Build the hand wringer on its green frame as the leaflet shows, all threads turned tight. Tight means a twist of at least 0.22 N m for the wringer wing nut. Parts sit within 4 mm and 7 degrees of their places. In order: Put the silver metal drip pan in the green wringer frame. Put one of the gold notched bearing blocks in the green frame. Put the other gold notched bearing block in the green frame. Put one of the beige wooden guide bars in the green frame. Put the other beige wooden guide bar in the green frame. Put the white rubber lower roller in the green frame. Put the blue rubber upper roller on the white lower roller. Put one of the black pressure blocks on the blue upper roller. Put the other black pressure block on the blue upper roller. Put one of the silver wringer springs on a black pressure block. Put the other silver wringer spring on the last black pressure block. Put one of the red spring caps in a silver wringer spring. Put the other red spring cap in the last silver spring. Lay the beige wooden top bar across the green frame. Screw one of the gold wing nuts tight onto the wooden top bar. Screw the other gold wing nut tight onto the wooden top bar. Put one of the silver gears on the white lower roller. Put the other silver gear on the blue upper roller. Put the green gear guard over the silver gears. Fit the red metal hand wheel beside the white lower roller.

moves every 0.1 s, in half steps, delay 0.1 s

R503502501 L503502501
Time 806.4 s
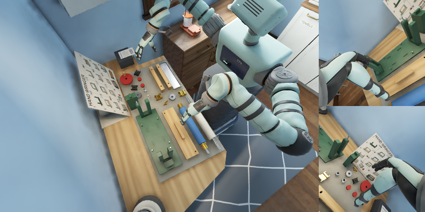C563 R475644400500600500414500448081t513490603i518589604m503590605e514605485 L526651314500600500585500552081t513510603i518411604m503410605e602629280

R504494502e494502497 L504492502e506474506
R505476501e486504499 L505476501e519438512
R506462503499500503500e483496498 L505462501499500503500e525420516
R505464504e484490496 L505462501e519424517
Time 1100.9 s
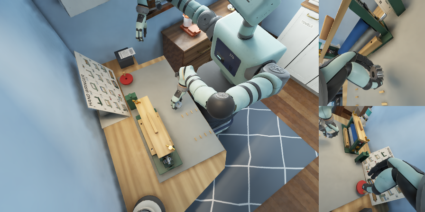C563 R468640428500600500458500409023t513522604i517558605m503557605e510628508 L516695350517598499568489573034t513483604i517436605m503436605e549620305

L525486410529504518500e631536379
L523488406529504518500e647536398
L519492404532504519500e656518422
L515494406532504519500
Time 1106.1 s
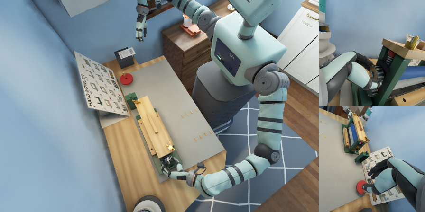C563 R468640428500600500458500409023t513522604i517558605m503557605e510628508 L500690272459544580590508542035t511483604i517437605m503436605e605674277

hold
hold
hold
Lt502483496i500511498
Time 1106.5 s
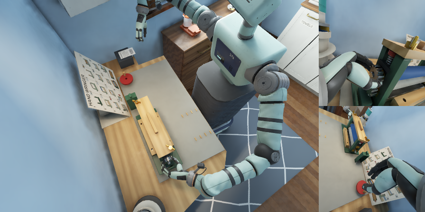C563 R468640428500600500458500409023t513522604i517558605m503557605e511628508 L500690272459544580590508542035t512483605i517436605m503436605e605674277

Lt501492498i500505499m500503499
Lt500501500i500499500m500499500
hold
Lt500501500i500498500m500498500
Lt501502500i500498500m500498500
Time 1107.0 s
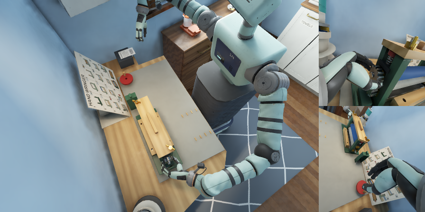C563 R468640428500600500458500409023t513522604i517558605m503557605e511628508 L500690272459544580590508542038t512485605i517435605m503435605e605674277

Lt500504500i500496500m500496500
Lt500507500i500495500m500494500
Lt500506500m500496500
hold
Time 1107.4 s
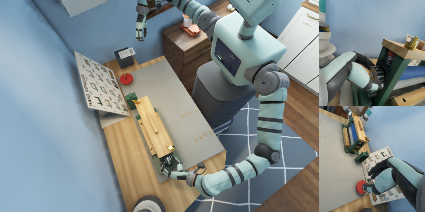C563 R468640428500600500458500409023t513522604i517558605m503557605e510628508 L500690272459544580590508542047t512490605i517431605m503430605e605674277

hold
L509494488
L519482468i500499500m500499500
L519464464t500506500i500493500m500494500
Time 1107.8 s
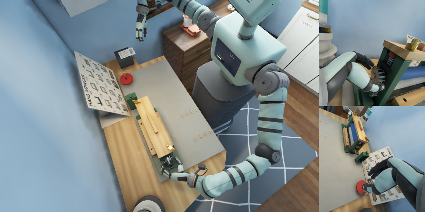C563 R468640428500600500458500409023t513522604i517558605m503557605e510628508 L501688270459544580590508542051t512492605i517430605m503429605e606673277

L516448472t500512500i500488500m500488500e499476489
L508426486t500512500i500488500m500488500e500468488
L499406503499500498500
L491400521494500497500
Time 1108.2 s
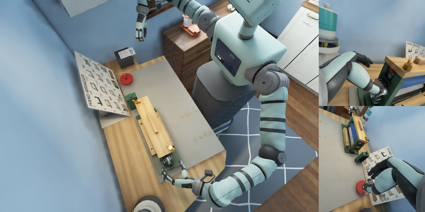C563 R468640428500600500458500409023t513522604i517558605m503557605e510628508 L503674265459544580590508542073t512503605i517417606m503418605e606668275

L482402538490500494500
L472416555484500493500
L461436573478498490500
L455456586475498489500
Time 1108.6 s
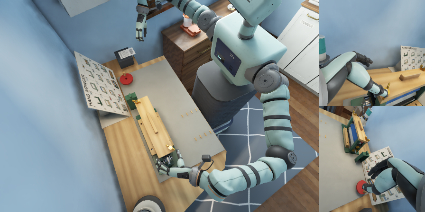C563 R469640428500600500458500409023t513522604i517558605m503557605e510628508 L498655275462554575591507542077t512505605i517416605m503416605e605655271

L451474592474498487500
L448488594473498485500
L447494597471500486500
L447498597471500486500
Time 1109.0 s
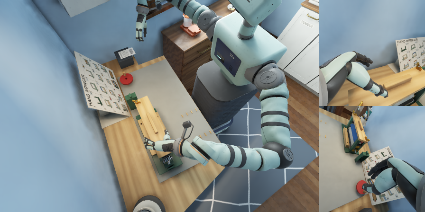C563 R468640428500600500458500409023t513522604i517558605m503557605e510628508 L486650294468572562591505541077t512505605i517416606m503416605e595644271

L445498598471498486500
L447498597471498486500
L448500599471498486500
L448504599471498486500
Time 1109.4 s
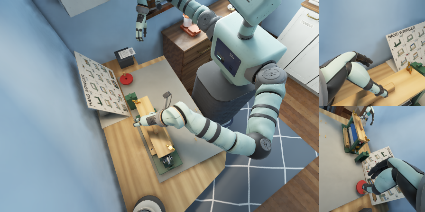C563 R468640428500600500458500409023t513522604i517558605m503557605e510628508 L473650315476586545591504541077t512505605i517416606m503416605e575637278

L449508596471498486500
L449516596471498486500
L450526593473500485500
L452536590474500487500
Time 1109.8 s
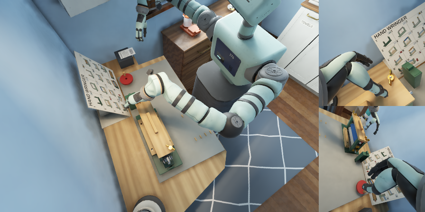C563 R468640429500600500458500409023t513522604i517558605m503557605e511628508 L461653336487596525591502542077t512505605i517416606m503416605e554630295

L453546587475498489500
L458558579476498491500
L463570572478500490500
L473572554484500493500e471516599
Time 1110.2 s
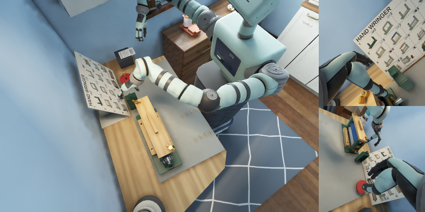C563 R468640429500600500458500409023t513522604i517558605m503557605e511628508 L450664354496600506591501542077t512505605i517416606m503416605e539629319

L487568533491500496500e487518565
L496546514
L503520501
hold
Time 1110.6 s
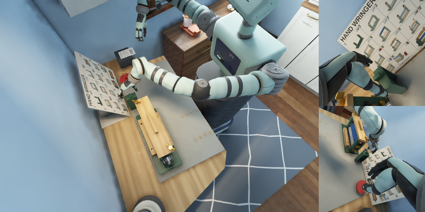C563 R468640429500600500458500409023t513522604i517558605m503557605e510628508 L447675360500600500591500542077t512505605i517416606m503416605e535633334

hold
hold
hold
hold
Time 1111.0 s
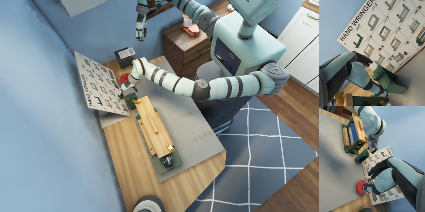C563 R468640429500600500458500409023t513522604i517558605m503557605e511628508 L447675360500600500591500542077t512505605i517416606m503416605e535634334

L507502496
hold
hold
hold
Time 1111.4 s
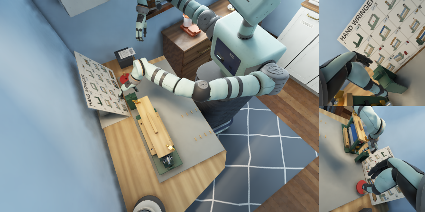C563 R468640428500600500458500409023t513522604i517558605m503557605e510628508 L447675360500600500591500542077t512505605i517416606m503416605e535634333

L504518500
L503534498
L502534499
L503526501
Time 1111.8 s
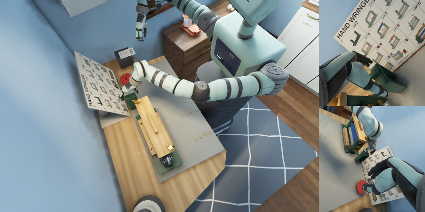C563 R468640429500600500458500409023t513522604i517558605m503557605e511628508 L447680360500600500591500542077t512505605i517416606m503416605e535636333

L503520498500500500500
L505518497
L504512500
hold
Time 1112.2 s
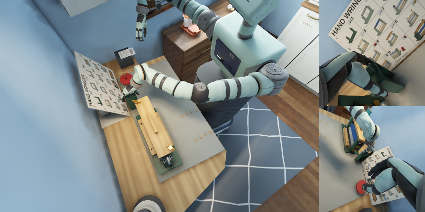C563 R468640429500600500458500409023t513522604i517558605m503557605e510628508 L447684360500600500591500542077t512505605i517416606m503416605e535638333

hold
Lt500498500i500502500m500503500
Lt500495500i500504500m500505500
Li500504500
Lt500496500i500504500m500505500
Lt500496500i500504500m500505500
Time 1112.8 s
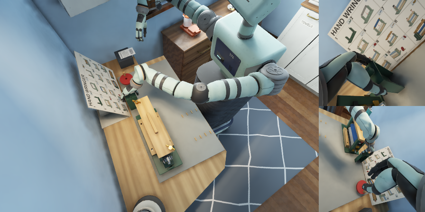C563 R468640429500600500458500409023t513522604i517558605m503557605e510628508 L447684360500600500591500542069t513501605i517420606m503420605e535639334

Lt500496500m500505500
Lt500496500i500504500m501500500
Lt500501500i501504500m500499500
Lt501500500i500499500m500501500
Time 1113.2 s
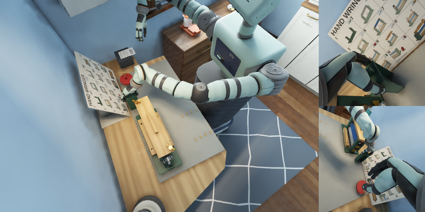C563 R468640429500600500458500409023t513522604i517558605m503557605e510628508 L447684360500600500591500542062t513498605i517423606m503423605e535639334

Lt500492500i500503500m500504500
Lt501483500i500508501m500506500
Lt501479499i500513500m500508499
Lt501481499
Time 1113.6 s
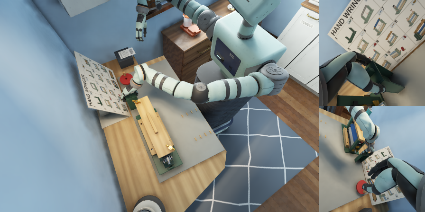C563 R468640429500600500458500409023t513522604i517558605m503557605e511628508 L447684360500600500591500542060t513496605i518424606m503424605e535639334

L505494497i500513500m500509499
L505484497t501481499
L503472498
L504462500
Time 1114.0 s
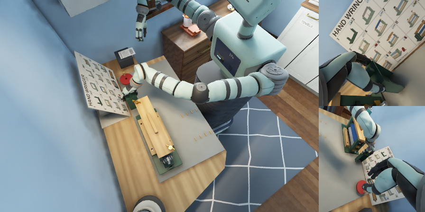C563 R468640429500600500458500409023t513522604i517558605m503557605e511628508 L447682360500600500591500542059t513496605i518425606m503424605e535638333

L504456500
L504460500
L504476500
hold
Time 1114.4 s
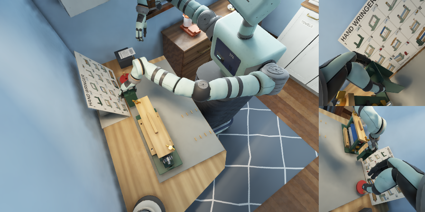C563 R468640429500600500458500409023t513522604i517558605m503557605e511627508 L447674360500600500591500542059t513496605i518425606m503424605e535634333

hold
hold
L516466496
L528428493e507452480
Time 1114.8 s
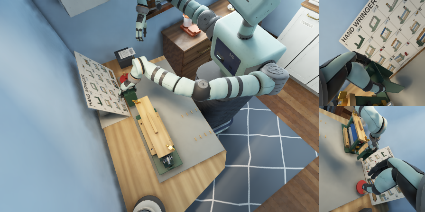C563 R468640429500600500458500409023t513522604i517558605m503557605e510628508 L447672360500600500591500542059t513496605i518425606m503424605e535633334

L535410494e510438481
L538400494
L537396493
L537396493
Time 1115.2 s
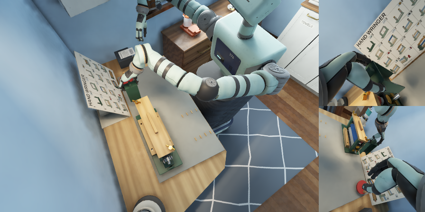C563 R468640429500600500458500409023t513522604i517558605m503557605e511627508 L454652359499600500591501542059t513496605i518425606m503424605e538622327

L539398492
L540396489
L541398483
L544404472
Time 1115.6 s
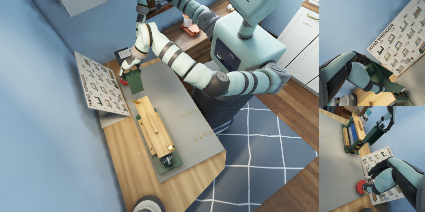C563 R468640429500600500458500409023t513522604i517558605m503557605e511628508 L462629357499600500591500542059t513496605i518425606m503424605e542610325

L547414453
L548428435
L548446419
L547462409
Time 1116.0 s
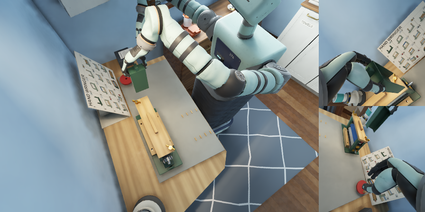C563 R468640429500600500458500409023t513522604i517558605m503557605e510628508 L471612346499600500591501542059t513496605i518425606m503424605e549601318

L545480401
L541492398
L540498397
L540500397
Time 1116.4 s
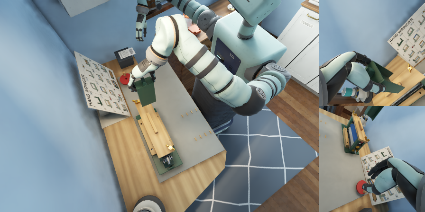C563 R468640428500600500458500409023t513522604i517558605m503557605e511628508 L480608324499600500591501542059t513496605i518425606m503424605e558600303

L540500397
L538500398
L539502399
L539506399
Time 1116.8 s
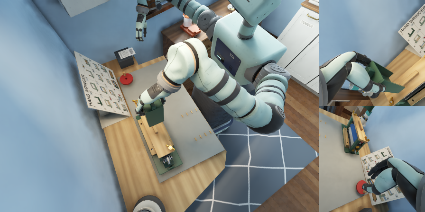C563 R468640428500600500458500409023t513522604i517558605m503557605e511628508 L489607301500600500591500542059t513496605i518425606m503424605e569604291

L537516400502500499500
L536532406
L531554418
L529572433
